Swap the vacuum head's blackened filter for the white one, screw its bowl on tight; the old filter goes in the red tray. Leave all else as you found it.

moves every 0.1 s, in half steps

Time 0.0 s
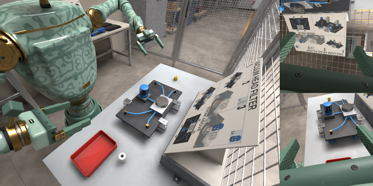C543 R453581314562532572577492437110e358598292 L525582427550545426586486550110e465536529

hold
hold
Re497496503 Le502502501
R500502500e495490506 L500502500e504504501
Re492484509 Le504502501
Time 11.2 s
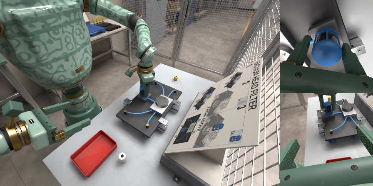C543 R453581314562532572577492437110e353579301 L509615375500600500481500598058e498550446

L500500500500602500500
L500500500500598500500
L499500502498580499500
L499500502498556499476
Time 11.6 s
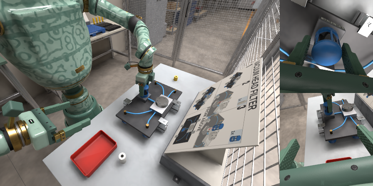C543 R453581314562532572577492437110e353579301 L509615375500600500541500591058e497552446

L499500502500528500500
L500498500500498500500
L500498500500452500500
L500498500500412500500
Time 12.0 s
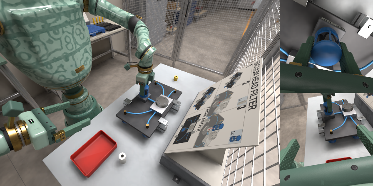C543 R453581314562532572577492437110e353579301 L509615375500600500529500596046e497552446

L500498500500394500500
L500498500500390500500
L500498500500390500500
L500498500499392502500
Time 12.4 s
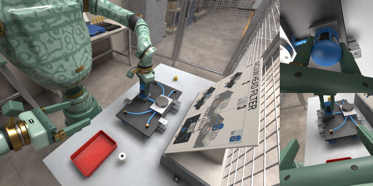C543 R453581314562532572577492437110e353579301 L509615375500600500449500586046e498550446

L500498500499392502500
L500498500499392502500
L500498500500390500500
L500498500498390499500
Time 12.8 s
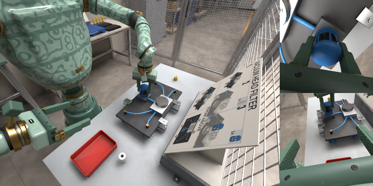C543 R453581314562532572577492437110e353579301 L509615375500600501402500520046e499547446

L500498500498392499500e506480500
L500498500498392499500
L500498500498392499500
L500500500498392499500
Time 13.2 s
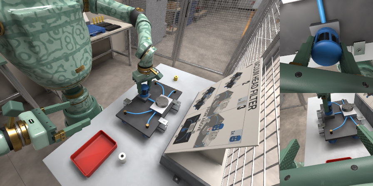C543 R453581314562532572577492437110e353579301 L509615375500600501419500441046e500544445

L502500501498392499500
L502500501498390499500
L502500501498390499500
L502500501498392499500
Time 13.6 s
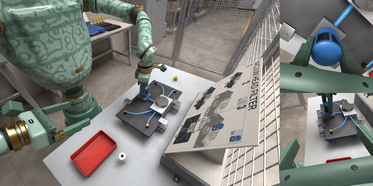C543 R453581314562532572577492437110e353579301 L509615375499600500490500401046e501541445

L502500501500392497500
L502500501500392497500
L502500501501392498500
L502500501501398498500
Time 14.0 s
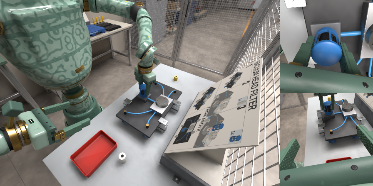C543 R453581314562532572577492437110e353579301 L509615375499600500566500425046e501537444

L502500501501438498500
L502500501501480498500
hold
L502500501501500498500
hold
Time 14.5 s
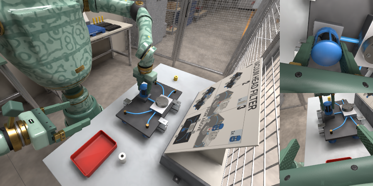C543 R453581314562532572577492437110e353579301 L509615375500600500579500438046e501536443

L502500501501502498512
L502500501501504498500
L500500503501514498500
L499500502500550500500
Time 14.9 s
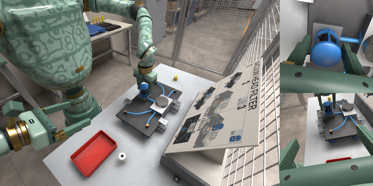C543 R453581314562532572577492437110e353579301 L509615376500600500572500431058e501536443

L498498499500586500500
L500498500500600500500
L500498500500602500500e499510504
L499500502500602500500
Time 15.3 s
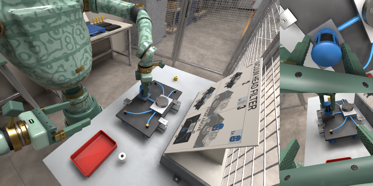C543 R453581314562532572577492437110e353579301 L509615375500600500505500400058e501539444

L500500500500602500500
L500500500500602500500
L497498500500602500500
L499498502501604498500
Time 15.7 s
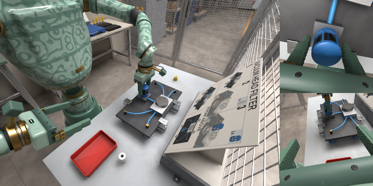C543 R453581314562532572577492437110e353579301 L509615375500600500432500426058e500542445

L500500500501604498500
L500500500500602500500
L500498500500602500500
L499500502500604500500
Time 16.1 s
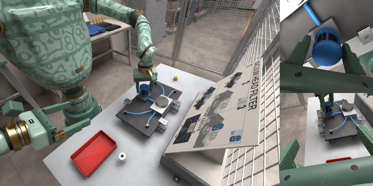C543 R453581314562532572577492437110e353579301 L509615375500600500401500487058e500546446

L500498500500602500500
L500500500500602500500
L498500499500604500500
L497498500500604500500
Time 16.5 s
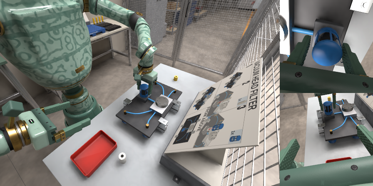C543 R453581314562532572577492437110e353579301 L509615375500600500421500561058e499549446

L499498502501602498500
L500498500498602499500
L500500500500600500500
L500500500500580500500
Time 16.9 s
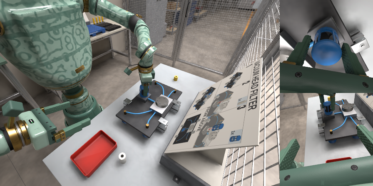C543 R453581314562532572577492437110e353579301 L509615375500600500494500600058e498551446

L500500500500556500476
L499500502498528499500e503496500
L499500502498498499500
L499500502500452500500
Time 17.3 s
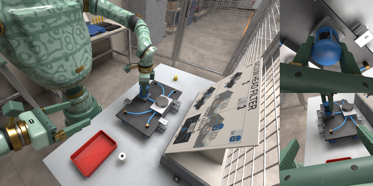C543 R453581314562532572577492437110e353579301 L509615375500600500510500599046e498551446

L499500502500410500500
L499500502500394500500
L498500499500392500500
L498500499500392500500
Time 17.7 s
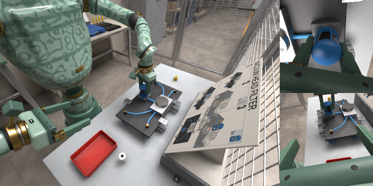C543 R453581314562532572577492437110e353579301 L509614376500600500432500573046e499549446

L498500499500390500500
L500500500500390500500
L500500500498392499500
L500500500498392499500
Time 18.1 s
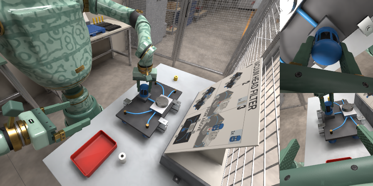C543 R453581314562532572577492437110e353579301 L509614376500600500400500499046e500546446

L501500498500392500500
L501500498500392500500
L501500498498390499500
L501500498498392499500
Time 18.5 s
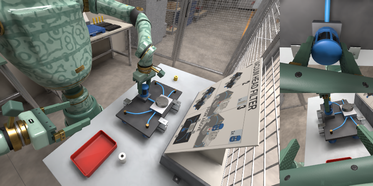C543 R453581314562532572577492437110e353579301 L509614375500600500434500425046e500543445

L503500500500392500500
L503500500500390500500
L503500500500390500500
L503500500500392500500
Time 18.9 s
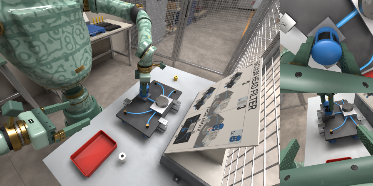C543 R453581314562532572577492437110e353579301 L508614375500600500501500400046e501540444

L503500503500392500500
L503500503500390500500
L503500503500398500500
L503500503500438500500
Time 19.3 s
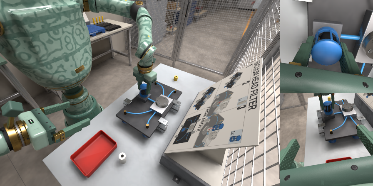C543 R453581314562532572577492437110e353579301 L509614375500600500576500435046e501536443

L503500503500478500500
hold
hold
L502500504500504500512
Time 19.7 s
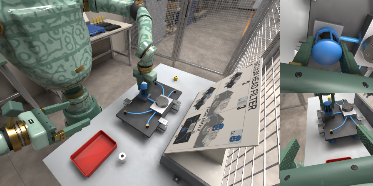C543 R453581314562532572577492437110e353579301 L509614375500600500579500439046e501536443

L502500504500516500500
L502500504501552498500
L500500500500588500500e499508502
L498500499500604500500
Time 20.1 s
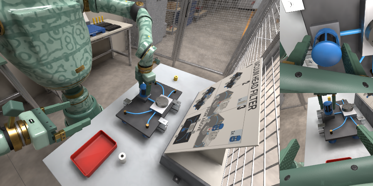C543 R453581314562532572577492437110e353579301 L509614376500600500551500414058e501537444

L500500500500606500500
L500498500500606500500
L499500502500606500500
L500500500500606500500
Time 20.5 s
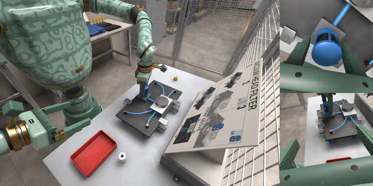C543 R453581314562532572577492437110e353579301 L509614375500600500463500407058e501540445

L500500500500606500500
L500498500500606500500
L499498502500606500500
L500500500501606498500
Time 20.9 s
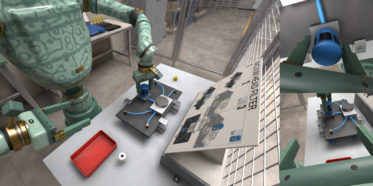C543 R453581314562532572577492437110e353579301 L509614375500600500411500454058e500544446

L500500500501606498500
L497500500500606500500
L500498500500606500500
L500500500500606500500
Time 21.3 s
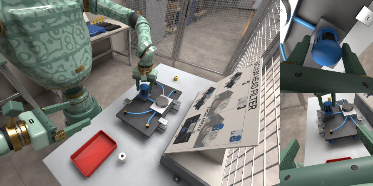C543 R453581314562532572577492437110e353579301 L509614375500600500409500543058e499547446

L500500500500606500500
L499500502500606500500
L499500502500606500500
L500498500498606499500
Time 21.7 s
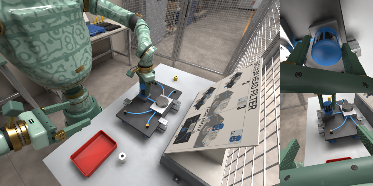C543 R453581314562532572577492437110e353579301 L509614375500600500469500595058e498550446

L500498500498606499500
L499500502500606500500
L500500500500602500500
L498500499500582500500
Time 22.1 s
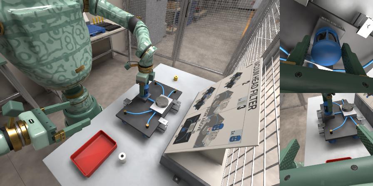C543 R453581314562532572577492437110e353579301 L509614375500600500538500592058e497553446

L500498500501556498476
L499498502501528498500
L499500502498498499500
L499500502498454499500
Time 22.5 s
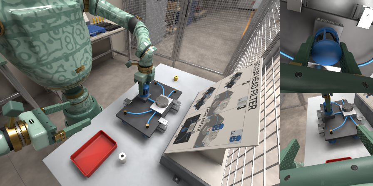C543 R453581314562532572577492437110e353579301 L509614375500600500559500581046e497553446

L499500502500416500500e506484500
L499500502500400500500
L499500502500398500500
L499500502500398500500
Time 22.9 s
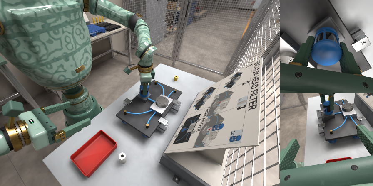C543 R453581314562532572577492437110e353579301 L509614375500600500483500599046e498550446

L500500500500398500500
L500500500500398500500
L500500500498398499500
L500500500498398499500
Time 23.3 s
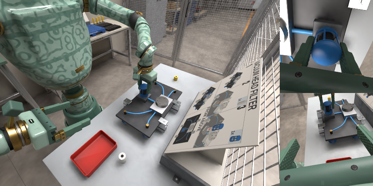C543 R453581314562532572577492437110e353579301 L509614376500600500418500558046e499548446

L500500500498398499500
L500500500498398499500
L500500500498400499500
L500500500498400499500
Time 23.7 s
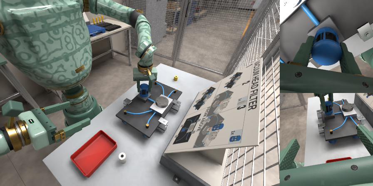C543 R453581314562532572577492437110e353579301 L509614376500600500401500484046e500545446

L500500500498398499500
L501500498498398499500
L501500498498398499500
L501500498498398499500
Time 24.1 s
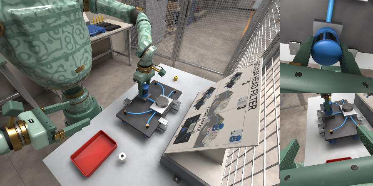C543 R453581314562532572577492437110e353579301 L509614375500600500441500419046e500543445

L503498500500398500500
L502498501500398500500
L502496501501400498500e504476495
L502496501501398498500
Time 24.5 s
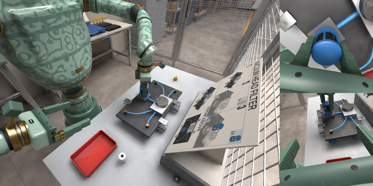C543 R453581314562532572577492437110e353579301 L509614375500600500506500400046e501539444

L502494501500398500500
L502494501501398498500
L502492501501406498500
L500494503500442500500
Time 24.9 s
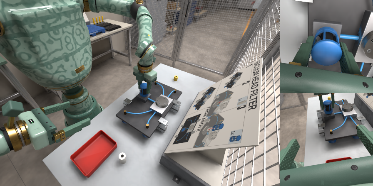C543 R453581314562532572577492437110e353579301 L509613375500600500576500435046e501535443

hold
L500500500500498500500
hold
L499498502500500500500
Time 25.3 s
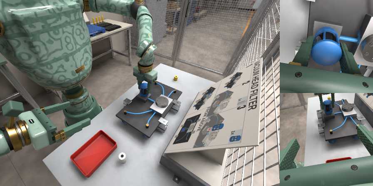C543 R453581314562532572577492437110e353579301 L509613375500600500578500438046e501534443

Re489474480
Re477446459
Re478434455
Re481432457
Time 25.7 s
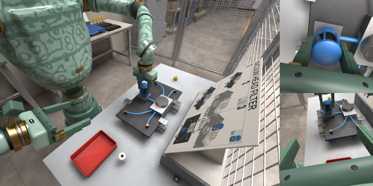C543 R453581314562532572577492437110e350570294 L509613375500600500578500438046e501534444

Re487430460
R497500500e492432464
R506496502502502494460e499462480 L500492500
R521490513506504481460e505512504 L500480500
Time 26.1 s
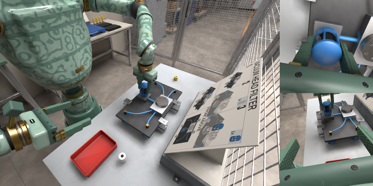C543 R454581314564529572576490436110e348557287 L509612375500600500578500438046e501534444

R542478528514510465460 L500460500
R564464539525518450500 L500438503
R574458540530526447500 L502432510498502496500
R573458534533534452477 L510440519494504492500
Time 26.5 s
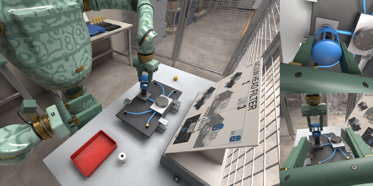C543 R468574322578491562560478423060e353577298 L509599376503600498578497437046e503527446

R570464529536538462500 L521460531491506487500
R568472525538540475500 L527482545487508481500
R568484522537542487500 L534498556484510476500
R565498522537540500500 L537506558483512474500
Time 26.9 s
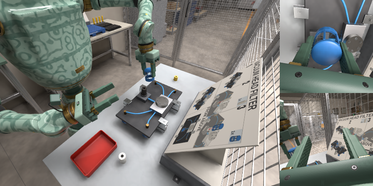C543 R484569327588465531531494405060e364596322 L516596387518597487571478433046e504524462

R563512528535536512500 L537508558482512472500
R563526534532532525500 L537506558482512472500
R558534543525524535500 L537506558484512470500
R552544550519518543500e550462406 L535506557485512471500
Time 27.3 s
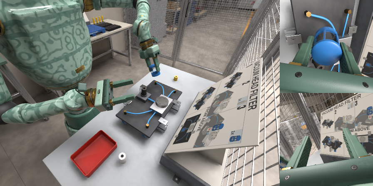C543 R498575335598479505509519402060e372599326 L525598400537589472557455432046e502529482

R545558558511510549500e570454407 L534504553487510473500
R538570572503502558500 L531504550488508474500
R529574583493492566500 L524504542490506478500
R518572592484482568500 L515502529492504485500
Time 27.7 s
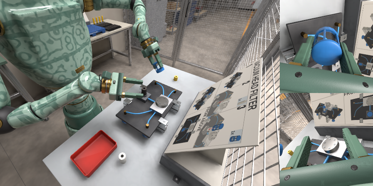C543 R506588349599516503500522403060e389589312 L531599409549579463545441433046e495533498

R505568595477472567500 L508500515497502492500
R494564595469464566500
R486552583469462558500
R486534559475468542500
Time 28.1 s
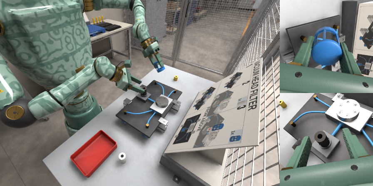C543 R506602369578561516517504402060e411579311 L532599411551577461542438433046e494534500

R488518535483478525500
hold
hold
hold
hold
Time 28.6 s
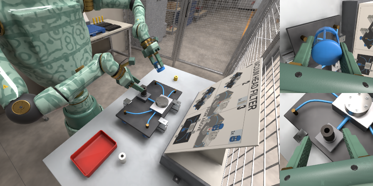C543 R505604374569570518526500403060e417576312 L532599411551577461542438433046e494534500

R506508502
R513518503
R522530506 L499500502
R527540505
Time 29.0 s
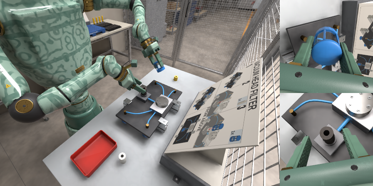C543 R508608375569570518526500403060e418576314 L532599411551577461542438433046e494534500

R523534504
R515522505
R507510501500500500500
hold
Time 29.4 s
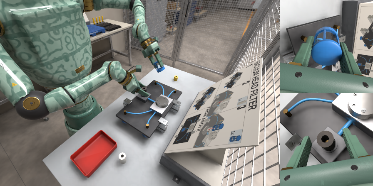C543 R512614375569570518526500403060e420577317 L532599411551577461542438433046e494534500

hold
R499500502500500500460
R499500502500500500460
R497498500500500500472
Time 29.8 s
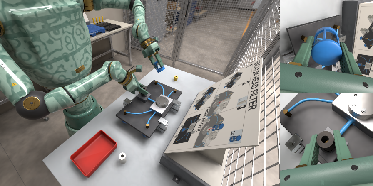C543 R512614375569570518526500403028e420577317 L532599411551577461542438433046e494534500

R498498499
hold
hold
R500490500e499502504
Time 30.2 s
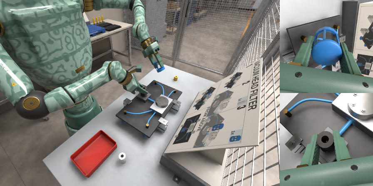C543 R512614375569570519526500403026e420577317 L532599411551577461542438433046e494534500

R500478500
R498462499
R494450495500502500500
R484452481500506500500
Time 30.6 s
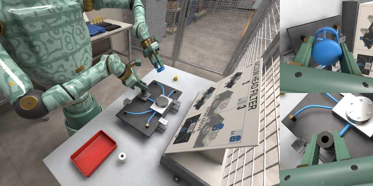C543 R511605374569570518525500403026e420575316 L532599411551577461542438433046e494534500

R475464465500510500500
R459482443499514502500
R445500429499520502500
R439508418500524500500
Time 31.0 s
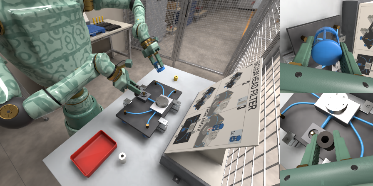C543 R502602363570571510515500401026e413575308 L532599411551577461542438433046e494534500

R435512413500524500500e424512456
R433516413500524500500
R433518413500526500500
R434522414500526500500
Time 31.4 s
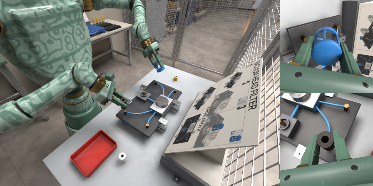C543 R488605344571570497496500400026e395576298 L532599411551577461542438433046e494534500

R436526415500524500500
R436532415499524502500
R436534415499524502500
R436536415500524500500
